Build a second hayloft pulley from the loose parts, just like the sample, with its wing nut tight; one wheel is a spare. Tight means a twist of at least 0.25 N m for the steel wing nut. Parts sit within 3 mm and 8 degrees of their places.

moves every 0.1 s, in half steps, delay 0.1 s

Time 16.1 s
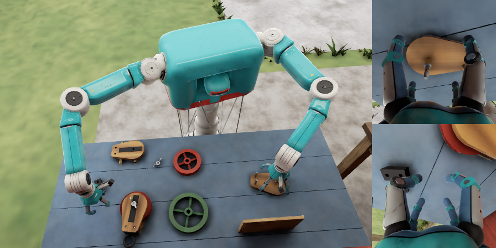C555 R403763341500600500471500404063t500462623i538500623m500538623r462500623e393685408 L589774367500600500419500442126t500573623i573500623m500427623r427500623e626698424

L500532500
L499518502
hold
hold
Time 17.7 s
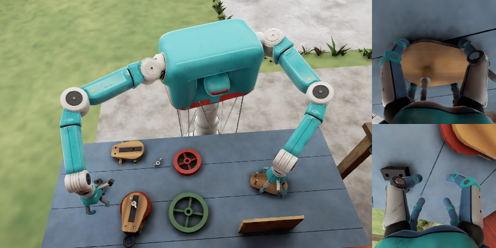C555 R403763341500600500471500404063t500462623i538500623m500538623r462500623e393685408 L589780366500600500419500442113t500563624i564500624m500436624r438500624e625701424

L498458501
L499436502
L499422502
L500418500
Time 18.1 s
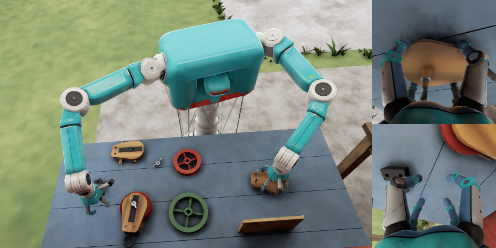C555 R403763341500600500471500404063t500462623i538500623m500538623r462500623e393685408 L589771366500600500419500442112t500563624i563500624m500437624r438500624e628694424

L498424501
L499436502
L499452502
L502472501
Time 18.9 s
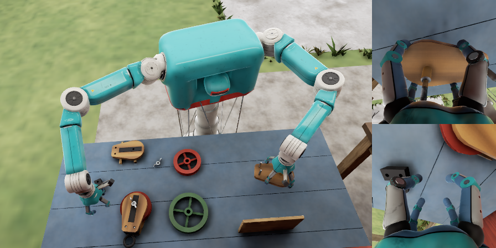C555 R403763341500600500471500404063t500462623i538500623m500538623r462500623e393685408 L589755366500600500419500442112t500563624i563500624m500437624r438500624e629687425

B491500500
B475500500
B462499504
B454499506
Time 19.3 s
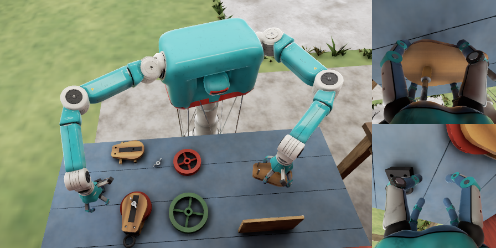C555 R400764348500600501470501405063t500462623i538500623m500538623r462500623e390685419 L586756372500600501418500443112t500563624i563500624m500437624r438500624e626687433

B454499505
B462499505
B476499504
hold
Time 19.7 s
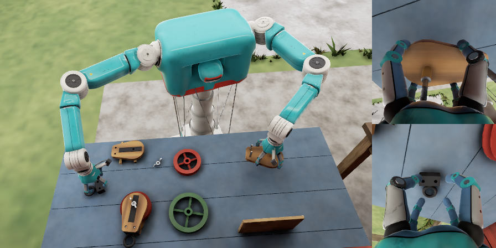C555 R396763364500600500470500404063t500462623i538500623m500538623r462500623e386685432 L582755390500600500419500442112t500563624i563500624m500437624r438500624e622687448

hold
hold
hold
hold
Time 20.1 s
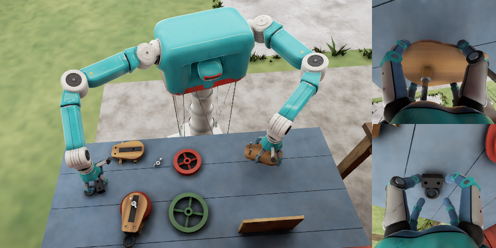C555 R396764364500600500471500404063t500462623i538500623m500538623r462500623e386685432 L583755391500600500419500442112t500563624i563500624m500437624r438500624e622687450

hold
hold
L487496493500516500500 B500500500
L473494485500534500500
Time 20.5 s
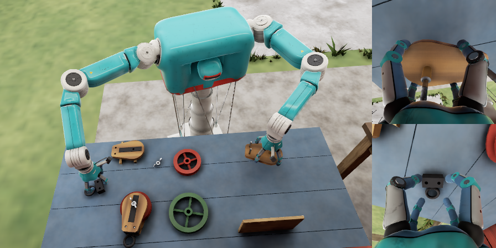C555 R396764364500600500471500404063t500462623i538500623m500538623r462500623e386685432 L583755391500600500418500442112t500563624i563500624m500437624r438500624e621687449

L457494476500554500500
L448494470500568500500
L443496474500580500500
L439496480500588500500
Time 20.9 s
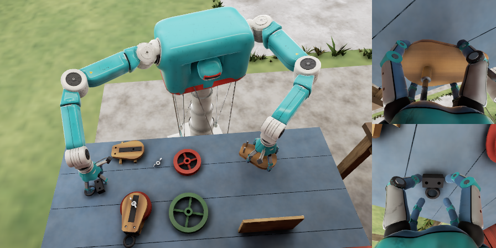C555 R396764365500600500471500404063t500462623i538500623m500538623r462500623e386685432 L573755385500600501402500482112t500563624i563500624m500437624r438500624e610689444

L437494489498592501500
L436494498498594501500
L441494505500594500500
L441496511500594500500
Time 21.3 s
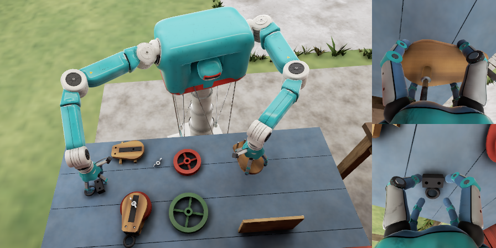C555 R396763365500600500471500404063t500462623i538500623m500538623r462500623e386685432 L560755383500600500412500548112t500563624i563500624m500437624r438500624e600690441

L441504520500594500500
L444518531500594500500
L448540546500594500500
L454560558500590500500
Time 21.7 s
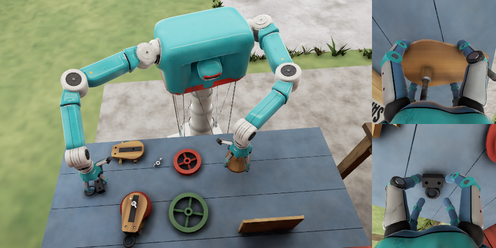C555 R396763365500600500471500404063t500462623i538500623m500538623r462500623e386685432 L548758387500600500464500593112t500563624i563500624m500437624r438500624e595693440

L459572560500578500500
L468574551499562502500
L481564532499536502500
L492552516500516500500
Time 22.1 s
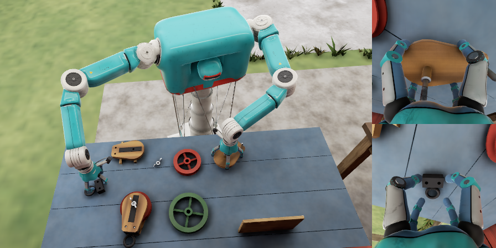C555 R396763365500600500471500404063t500462623i538500623m500538623r462500623e386685432 L540774398500600500516500599112t500563624i563500624m500437624r438500624e595702441

L498528506
L499510502m501554492
L499500502500500500500
Lm501554492r554500492
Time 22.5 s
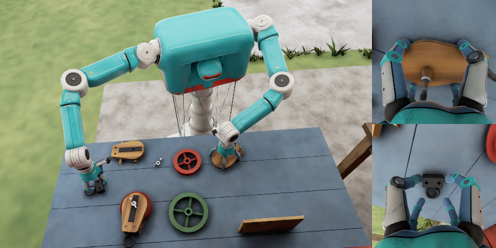C555 R396763365500600500471500404063t500462623i538500623m500538623r462500623e386685432 L539780399500600500519500598112t500563624i563500624m500437624r438500624e593704441

Lm501554492
Lm501554492
R499500502 L499502502t500473501i458500498m501542498r542500498
R496514501500502500500 Lt500491501i485500502m500514502r514500502
